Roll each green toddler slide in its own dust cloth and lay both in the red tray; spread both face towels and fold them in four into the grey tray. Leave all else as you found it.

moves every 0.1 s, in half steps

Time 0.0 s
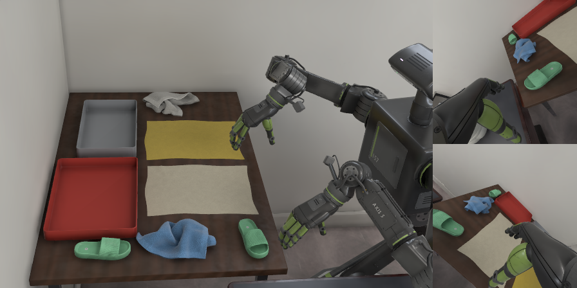C534 R541733597501600500404501473096t515488623i521606624m504606625r487607622l472604602e568710676 L570750519499600500596501528096t515512623i521394624m504394625r487393622l472396602e637729467

R503498501 L503498501
L493498510
L478498523t500499500i500501500m500501500r500501500l500501500
L460502538t500496501i500502501
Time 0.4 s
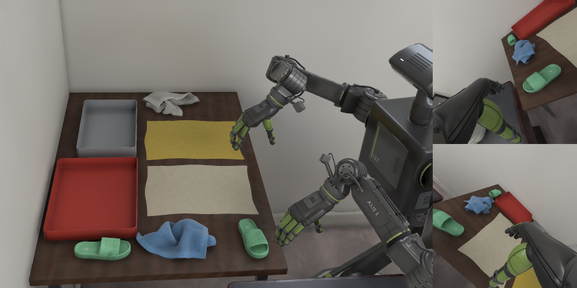C534 R541733597501600500404501473096t515488623i521606624m504606625r487607622l472604602e568710676 L568750521499600500596501528096t515512623i521395624m504394625r487393622l472396602e633730469

L446504551t500492502i500504501m500503500r500501500
L442506555t500494502l500501501
L445510552t500498500i500501500r500501500l500502502
L453514546t500503499i500499500r500502500
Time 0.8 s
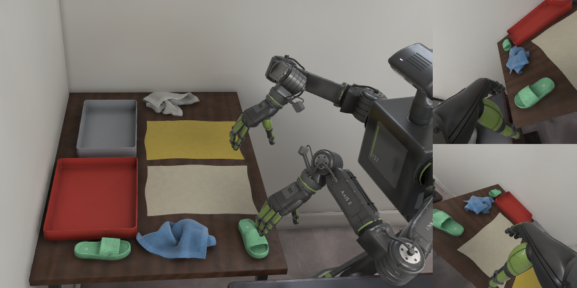C534 R541733597501600500404501473096t515488623i521606624m504606625r487607622l472604602e568710676 L556752532500600500596500528092t515505625i521399625m504397625r488395622l472397603e619731478

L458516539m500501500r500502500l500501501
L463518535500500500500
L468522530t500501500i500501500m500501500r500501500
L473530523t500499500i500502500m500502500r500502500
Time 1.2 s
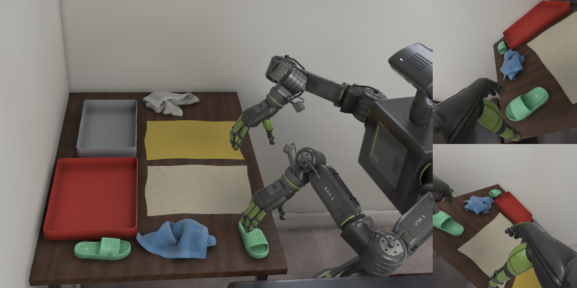C534 R541733597501600500404501473096t515488623i521606624m504606625r487607622l472604602e568709676 L546758541500600500596500528095t515509624i521398625m504398625r488397622l472399604e612732486

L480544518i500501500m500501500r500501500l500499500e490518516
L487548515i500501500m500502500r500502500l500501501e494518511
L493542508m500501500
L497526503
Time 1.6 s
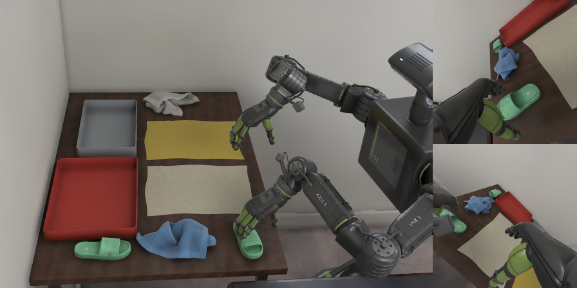C534 R541733597501600500404501473096t515488623i521606624m504606625r487607622l472604602e568709676 L543766543500600500596500528092t515507624i521400625m504399625r488399622l472400604e610736489

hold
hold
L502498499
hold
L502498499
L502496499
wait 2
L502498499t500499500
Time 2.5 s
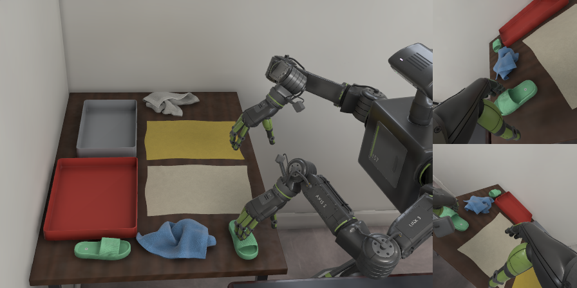C534 R541733597501600500404501473096t515488623i521606624m504606625r487607622l472604602e568709676 L543768544500600500596500528092t515507624i521400625m504399625r488399622l472400605e610737489

L491498495500502500500
L479500492500506500500t500497501r500501500l500501500
L473502490500508500500t500499500i500501500m500501500
L473506490500508500500t500498500i500501500r500502500l500501501
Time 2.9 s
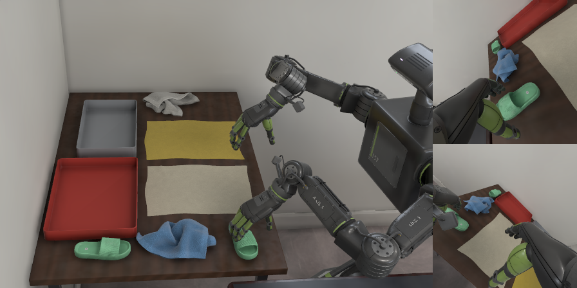C534 R541733597501600500404501473096t515488623i521606624m504606625r487607622l472604602e568709676 L540768542500600500597500525090t516505624i521400625m504399625r488400622l472401605e610737489

L480520494501506502500t500494501i500502501m500502500
L488532499501504502500t499499500i500501500m500501500r500502500
L496536500t500496500i500502500m500502500
L499530498t500493500i500504500m500502500
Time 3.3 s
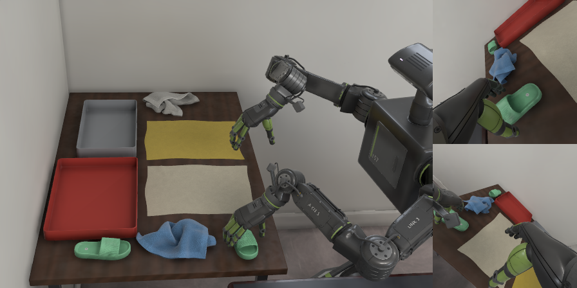C534 R541733597501600500404501473096t515488623i521606624m504606625r487607622l472604602e568709676 L535774541500600500598500521084t515501625i521403626m504401625r488402621l472401605e610740490

L502516499t500502500i500500499
L502504499
hold
Li500499500
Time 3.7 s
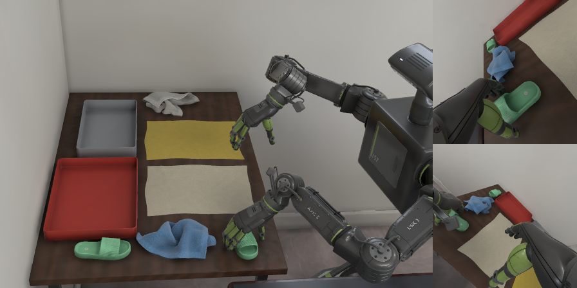C534 R541733597501600500404501473096t515488623i521606624m504606625r487607622l472604602e568709676 L535777541500600500598500521085t515503625i521403625m504403625r488402621l472401605e611742490

hold
hold
L503496501
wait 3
Lt500496500i500506500m500505500r500505500l500502501
hold
Li500506500m500505500r500505500l500503501
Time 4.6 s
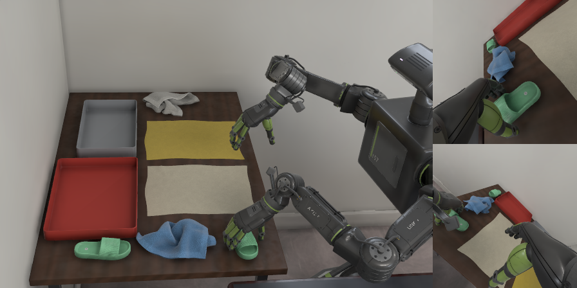C534 R541733597501600500404501473096t515488623i521606624m504606625r487607622l472604602e568709676 L535777541500600500598500521077t515500625i521408625m504407625r488407621l472403606e611741490

Lt500497499i500506500m500505500r500505500l500504502
Lt500497500i500506500m500505500r500505500l500502501
Lt500496500i500506500m500505500r500505500l501508502
Lt500495500i500506500m500505500r500505500l501504501
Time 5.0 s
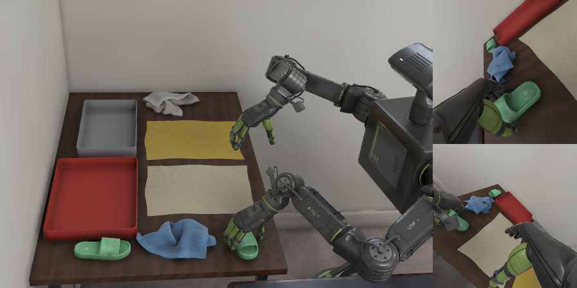C534 R541733597501600500404501473096t515488623i521606624m504606625r487607622l472604602e568709676 L535777541500600500598500521067t515496625i521415625m504413625r488413621l473410609e611741490

Li500506500m500505500r500505500l500505501
Lt500496500i500505500m500505500r500505500l500506500
Lt500495500i500505500m500505500r500505500
Lt500495500i500505500m500505500r500505500l500505500
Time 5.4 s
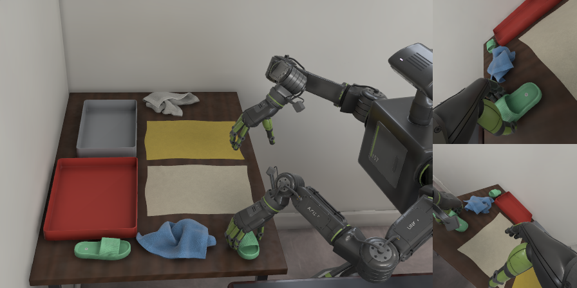C534 R541733597501600500404501473096t515488623i521606624m504606625r487607622l472604602e568709676 L535777541500600500598500521057t515492624i521420625m504419625r488419621l473417609e611741490

Lt500501500i500499500m500505500r500505500l500506500
Lt500497500i500501500m499500500r500505500
Lt500491500i500503500
Lt500485499i500506499m500501499r500501500
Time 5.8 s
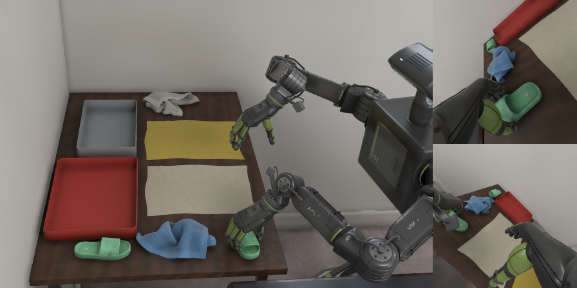C534 R541733597501600500404501473096t515488623i521606624m504606625r487607622l472604602e568709676 L535777541500600500598500521056t515492624i521421625m503420625r488422622l473422609e611741490

Lm501503499
Li500507499m501504499l500502500
hold
hold
R505502506500498500500t500504501i500498501m500499500r500499500l500499500 L503488501m500504500
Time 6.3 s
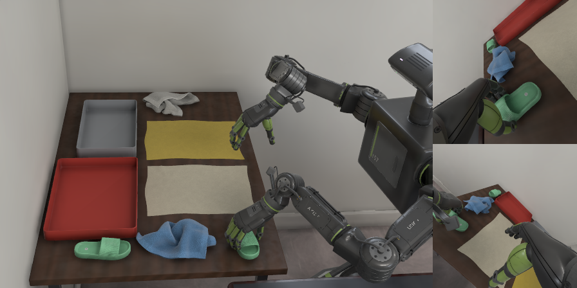C534 R541733597501600500404501473096t515488623i521606624m504606625r487607622l472604602e568709676 L535777541500600500598500521055t516491624i521421625m504420625r488421622l473424609e611741490

R508506512500494500500t500509502i500495501m500497500r500497500l500498501 L503478501
R512512521501490502500t500506502i500496501m500496500r500497500 L503470501
R517518527501488502500t500501500i500497500m500495500r500496500l500498501 L503464503
R520520528500488500500t500503500i500498500m500499500r500497500l500498501 L504464505500498500500e492476502
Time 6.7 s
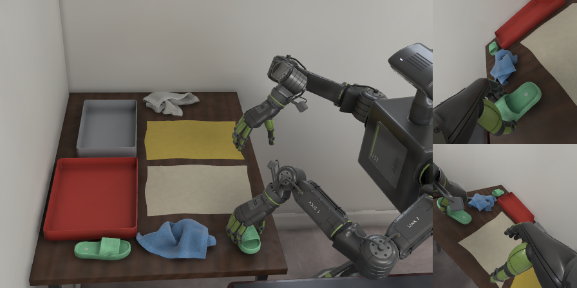C534 R544737602500600500406500465091t515495625i521600625m504601625r488602622l472602604e570712682 L536770542500600500598500522055t516491624i521421625m504420625r488421622l473424609e610739490

R520522528500486500500t500501500i500497500m500496500r500496500l500499501 L505466506
R520522528500484500500t500507501i500496501m500497500r500497500l500497502 L506472508500498500500
R520524530500484500500t500502500i500497500m500496500r500496500l501500500 L508476514500496500500
R521524532500484500500t500504500i500497500m500499500r500497500l500496502 L513478523500496500500
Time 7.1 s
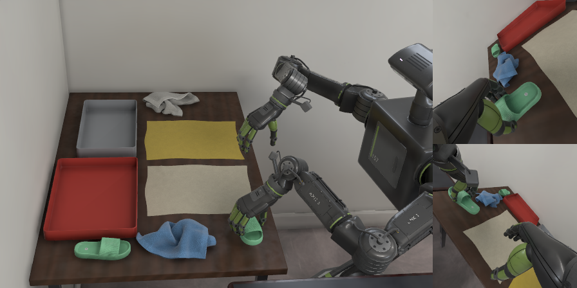C534 R548742609500600500411500455082t515500625i521596626m504598625r488598622l472599605e576716692 L537765544500600500597500524055t516491624i521421625m504420625r488421622l473424609e608735491

R523526531500484500500t500513501i500492501m500496500r500495500l500495502 L519480536500496500500
R525528530500482500500t500501500i500499500m500499500 L524482546500496500500
R525528530500482500500t500510500i500494500m500495500r500496500l500498501 L525484550500496500500
R521522526500486500500t500495498i500501499m500496500r500498500 L523490545500496500500
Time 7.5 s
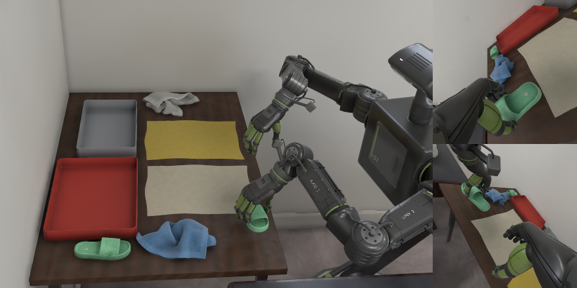C534 R552748616500600500417500444069t515508626i521590626m504594625r488593622l473592608e584720701 L542761555500600500596500527055t516491624i521421625m504420625r488421622l473424609e604734496

R516514517500490500500t500505500i500497500 L518494534
R510506507t500494499i500502499 L509496516
hold
Ri500502500
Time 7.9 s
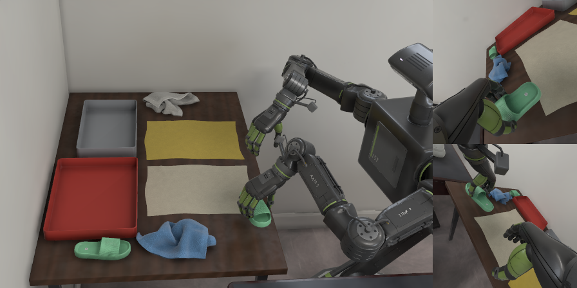C534 R554750617500600500419500441074t515503625i521591625m504592625r488592622l472594608e587721705 L543761558500600500596500528055t516491624i521421625m504420625r488421622l473424609e602734499

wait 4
R504496498
hold
hold
hold
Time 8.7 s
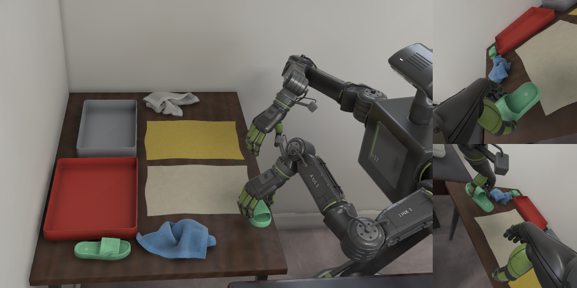C534 R554750617500600500419500441075t515502624i521592626m504592625r488592622l472594608e587721705 L543761558500600500596500527055t516491624i521421625m504420625r488421622l473424609e602734499

B503497497
B511490490
B522479480
L495502504 B532469471
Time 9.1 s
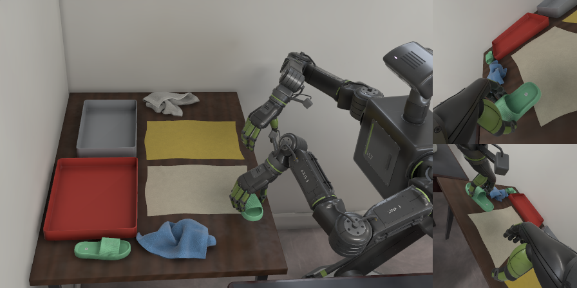C534 R550749622500600500417500444075t515502624i521592626m504592625r488592622l472594608e585721710 L538760563499600501597501525055t515491624i521421625m504420625r488421622l473424609e594734503

B538462465
B539461464
B537463466
B531470471
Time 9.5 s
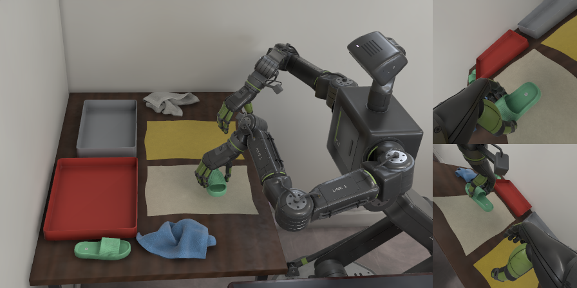C534 R531750648501600499412500453075t515502624i521592626m504592625r488592622l472594608e577721729 L513762591500600500599500514055t515491624i521421625m504420625r488421622l473424609e564734523

B522478479
B510490490
hold
hold
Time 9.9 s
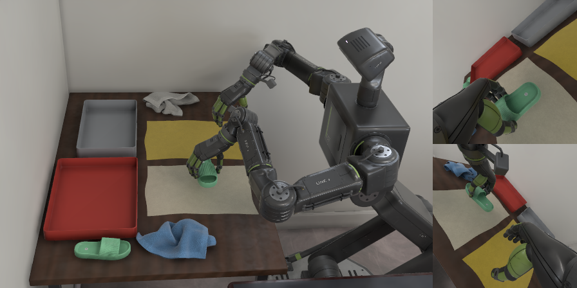C534 R528750656500600500410500456075t515502624i521592626m504592625r488592622l472594608e575721737 L507761600500600500599500510055t515491624i521421625m504420625r488421622l473424609e554734531

hold
hold
hold
hold
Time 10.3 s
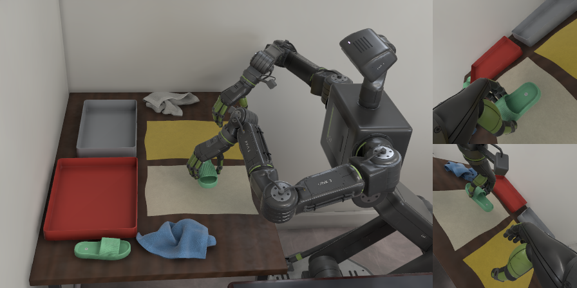C534 R527750656500600500410500456075t515502624i521592626m504592625r488592622l472594608e575721736 L506761600500600500599500510055t515491624i521421625m504420625r488421622l473424609e554734531

L504496498
hold
hold
L502508499
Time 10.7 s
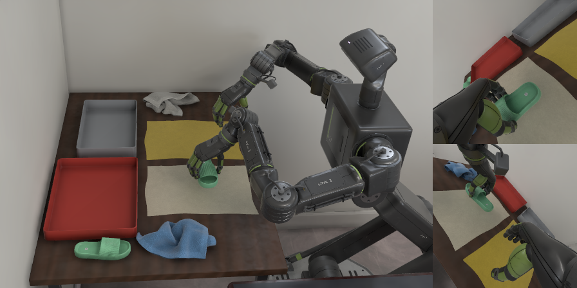C534 R527750656500600500410500456075t515502624i521592626m504592625r488592622l472594608e575721736 L506761600500600500599500510055t515491624i521421625m504420625r488421622l473424609e554734531

L502520499
L502532499
L504540498
L504544498
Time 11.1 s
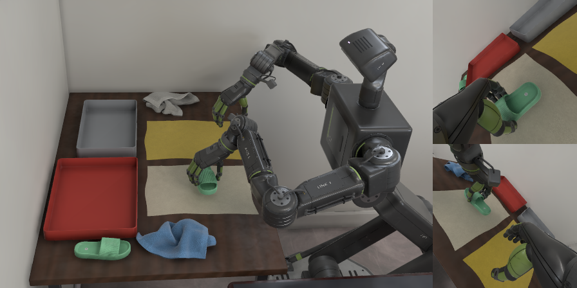C534 R527750656500600500410500456075t515502624i521592626m504592625r488592622l472594608e575721736 L506769600500600500599500510055t515491624i521421625m504420625r488421622l473424609e555738531

L502542499
L502534499
L502524499500498500500
L502510499t498487499i500507500m499504499r501503499
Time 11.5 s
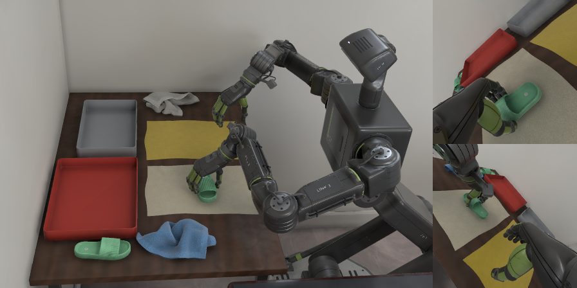C534 R527750656500600500410500456075t515502624i521592626m504592625r488592622l472594608e575721736 L506776600500600500599500511055t515491624i521421625m504420625r488421622l473424609e556742531

L504502498
hold
hold
Lt500490500i500505500m500502500r500501500
Lt500497500i500502500m500501500
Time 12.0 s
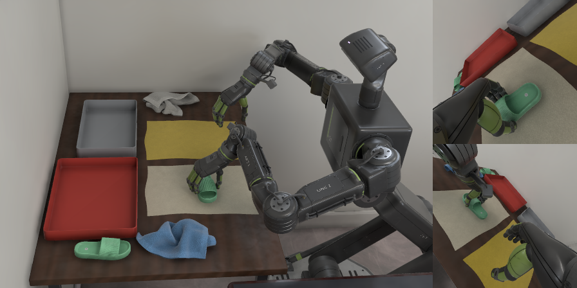C534 R527750656500600500410500456075t515502624i521592626m504592625r488592622l472594608e575721736 L506776600500600500599500511055t514491624i521421626m503420625r488421621l473424609e556742531

Lt500501500i500499500m500499500r500499500l500499500
Lt500503500i500497500m500497500r500497500l500496500
Lt500505500i500495500m500495500r500495500l500494500
Lt500510500i500487500m500489500r500487500l500483498
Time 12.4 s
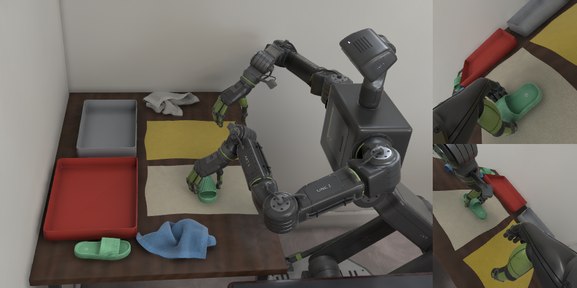C534 R527750656500600500410500456075t515502624i521592626m504592625r488592622l472594608e575721736 L506776600500600500599500511062t515494624i521418626m503417626r488418621l473420609e556742531

Lt500505500i500489500
Lm501494500
Lr499498500l500498500
hold
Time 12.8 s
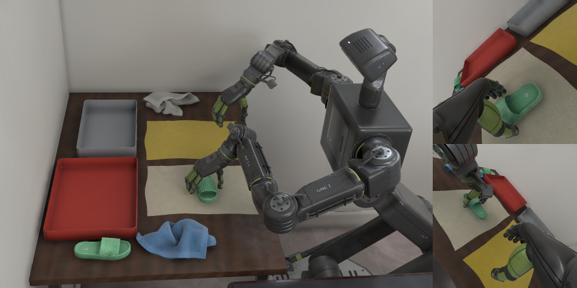C534 R527750656500600500410500456075t515502624i521592626m504592625r488592622l472594608e575721736 L506776600500600500599500511077t514500624i521407626m504408626r488407621l472406607e556742531

Lt501499500
hold
hold
R503498497t500504500m500499500r500499500l500499500 L502484499
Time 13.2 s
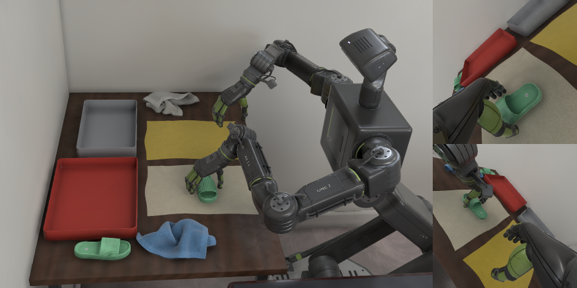C534 R527750656500600500410500456075t515502624i521592626m504592625r488592622l472594608e575721736 L506776600500600500599500511076t515499624i521407626m504408626r487407621l472406608e556742531

R504500494t500510500i500496500m500497500r500496500l500496501 L502468499
R506504489t500503500i500499500m500499500l500497501 L504454498
R508506483t500512500i500493500m500495500r500495500l500497501 L505448497500502500500i500499500r500501500l500501500e493468499
R508506479t500499500i500496500l500498501 L508458494500504500500t500495501i500501500m500501500
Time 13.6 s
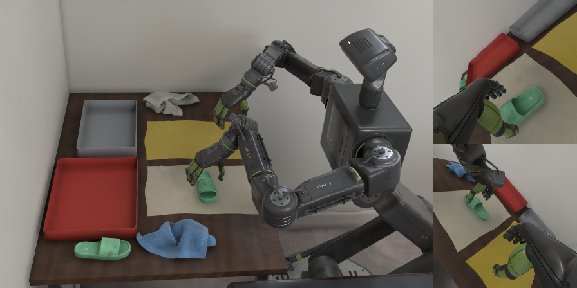C534 R528751654500600500410500456060t515512625i521587626m504588625r488587622l472590609e574722735 L507766600500600500599500510076t515499624i521407626m504408626r487408621l473407608e555738531

R509508476t500506500i500498500m500498500r500496500l500496501 L513472490500506500500t500496500i500503500m500504500r500504500l500503501
R510512469500498500500t501514499i500493500m500495500l500497500 L523480483500510500500l500502501
R509516467t500502500i500499500m500499500r500497500l500496500 L533484476500514500500t500498500i500503500m500505500r500505500l500504501
R509518463t500507499i500493500m500495500 L542488472500514500500t500497500i500503500l500503501
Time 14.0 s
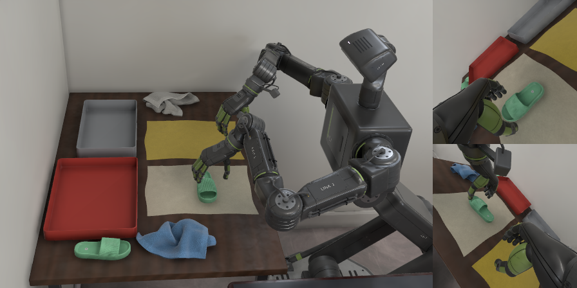C534 R530755647500600500411500455050t516519624i521582626m504585625r488584622l472585609e569723732 L512763596500600500600500502067t515494625i521411626m504413626r487413621l473411609e557736526

R511518462t499493500i500498500m500496500r500497500l500497500 L547490468500514500500t500496500i500503500m500505500r500505500l500504500
R511518462501498502500 L549492467500514500500i500503500l500503500
R511520462t500496501i500499500m500496500r500496500l500497500 L549494469502514499500t500497500i500503500m500505500r500505500l500505500
R510522465 L548498471501512497500t500496500i500503500l500503500
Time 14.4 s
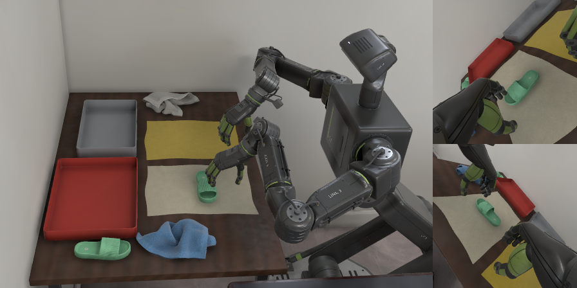C534 R532759639500600500411500454050t515515625i521579626m504579625r488580622l472581609e562725726 L523762589500600500600500492059t515490625i521414626m504418626r487418621l473416609e563737516

R510522469t500503500i500497500m500496500r500496500l500497500 L547502472499512498500i500504500m500505500r500505500l500504500
R510522469500498500500t500507499i500496499m500499499 L547508474500514500500t500496500i500504500l500503500
R509524467t500504500i500496500m500497500r500496500l500496500 L550516475500514500500t500496500i500504500m500505500r500505500l500505500
R508526470t500508499i500495500 L550524475500512500500t500496500i500504500
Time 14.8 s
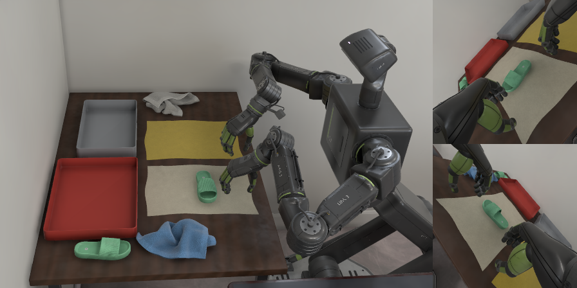C534 R533765632500600500411500454041t515520624i521575625m504576625r488576622l472578609e557728721 L533765584500600500598500482049t515485625i521419626m504424626r487423622l473421609e570738507

R508526474t500502500i500497500m500496500r500496500l500496500 L545530479500512500500t500496500i500505500m500505500r500505500l500505500e540508462
R508528479500498500500t500505499i500497499m500498499l500498500 L535530484500512500500t500496500i500505500l500503500
R507528486t501512498i500493499m500496499 L524530489499512498500t500496500i500506500
R504530494t500498500i500501500m500499500 L513528494i500502499m500501499
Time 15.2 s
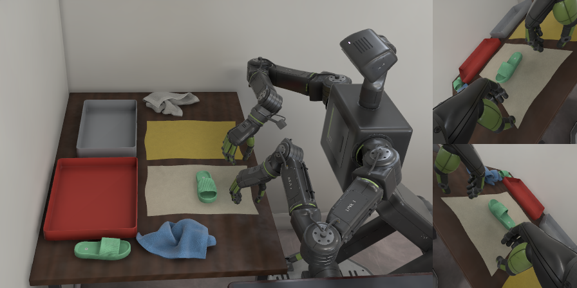C534 R535771628500600500412500453030t515527623i521570625m504573624r488573622l472575609e554731717 L539771580500600500597500474040t515481625i521425626m504427626r487427622l473425609e578741500

R502530499i500502501 L506528499t500493499i500504499m500502499
R500522500 L503522501t499498500i500501500m500499500
R501516502 L502514499m500499500
R503508501 L502506499t500502500
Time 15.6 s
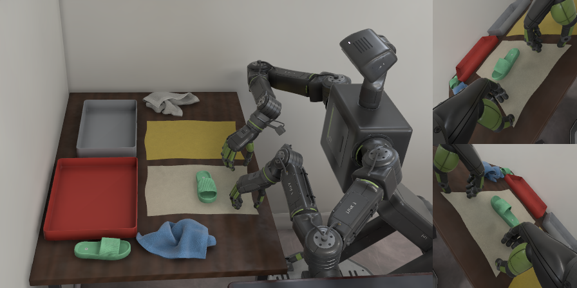C534 R534777628500600500412500453036t515522624i521572626m504572625r488573622l472575609e554735717 L540776580500600500596500473036t515478624i521427625m504427625r487427622l473425609e580743500

Lt500501500
hold
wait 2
R502500499 L500500500501502502500
hold
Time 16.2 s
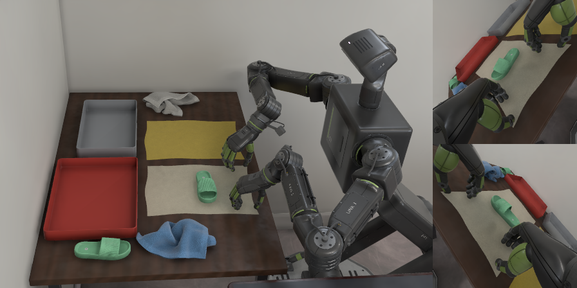C534 R534777628500600500412500453036t515521624i521572626m504572625r488573622l472575609e554735717 L540777580500600500596500472036t515479624i521427625m504427625r487427622l473425609e580744499

R503502501499500503500 L503502501501500502500
R503504501497500503500 L503504501
R503506501 L503506501502500504500
R503506501499500503500 L501506502
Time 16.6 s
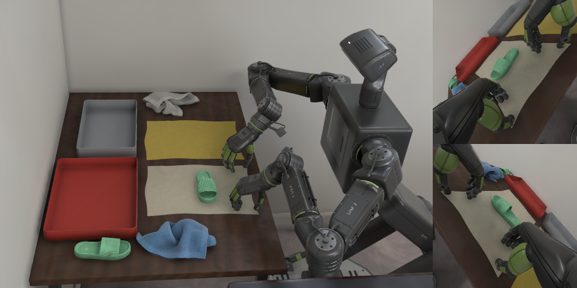C534 R535778628498600499412498453036t515521624i521572626m504572625r488573622l472575609e555736717 L540778580498600501596502472036t515479624i521427625m504427625r487427622l473425609e581745499

R503506501 L500504500
R502504499499500503500 L502502499501500502500
hold
hold
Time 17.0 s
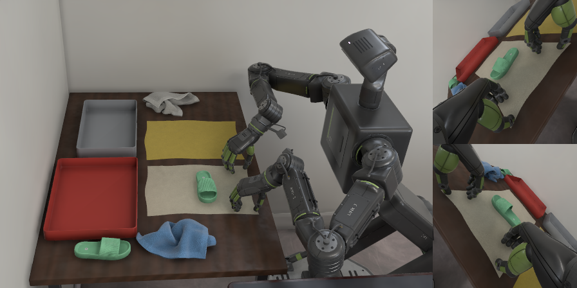C534 R535779628497600499412496453036t515521624i521572626m504572625r488573622l472575609e556737718 L540779580497600501596503472036t515479624i521427625m504427625r487427622l473425609e582745499

hold
R501502502 L500504500
R501506502 L500508500
hold
hold
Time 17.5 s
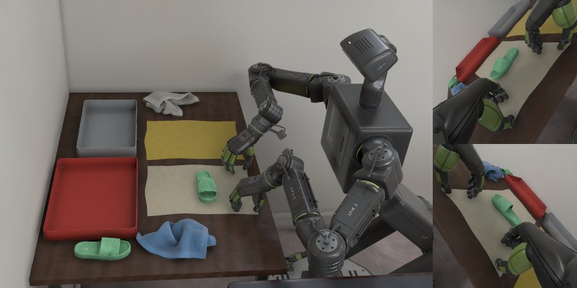C534 R535780628497600499412496453036t515522624i521572626m504572625r488573622l472575609e556737718 L539779580497600501596503472036t515479624i521427625m504427625r487427622l473425609e582746499

hold
hold
Rt500499501
R500502500 Lt501500500
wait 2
Rt500500501i500499499m500499500l500499500 Li500501500r500503500l500503500
Rt500501500m500501501r500497500l500496500 L502504499t501495499i500503499m500501500r500505500l500506500
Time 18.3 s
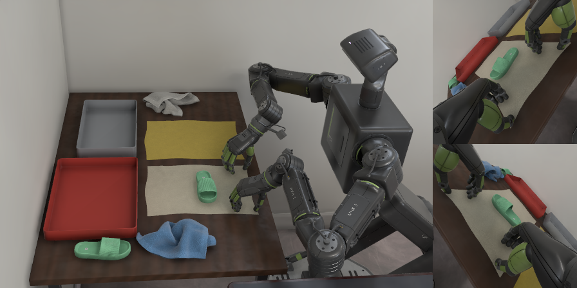C534 R535780628497600499412496453035t515522625i521571625m504572625r488573622l472575609e556737718 L540779580497600501596503472036t515479624i521428625m504427625r487429622l472427609e582746499

Rt500506499i500496499m500499500r500494500l500494500 L502502499t501486497i500508498m500503499r500505500l500505500
Rt501512497i500494499m500498499r500494500l500494500 Lt502476494i500512497m500506498
Rt501515496i500493499m500496499 Lt502477493i500512497m500506498r500502500l500501500
Rt501510498 L501498502t501489497i500506499m500505499r500503500l500503500
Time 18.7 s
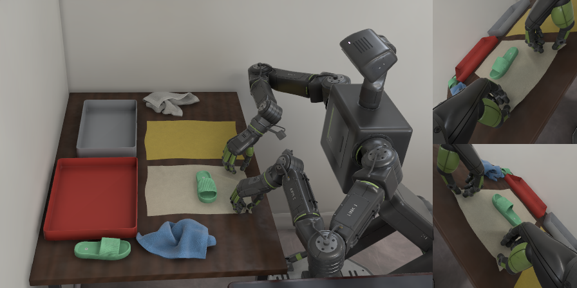C534 R534781628497600499412497453021t516532622i521566624m504570624r488566622l472568609e556738718 L539780580497600501596503472006t517458619i521440622m504433623r487433621l472431609e582746499

Rt499491502i500504501m500500501r500504500l500504500 Lt499504502i500500501m500502501r500504500l500505500
Rt499488503 Lt498515506i500494503m500499502r500504500
Rt499491502i500503501m500499501r500502500l500502500 Li500495502m500499502r500503500l500503500
Rt500494501 Lt500509503i500496501m500499501r500501500l501500500
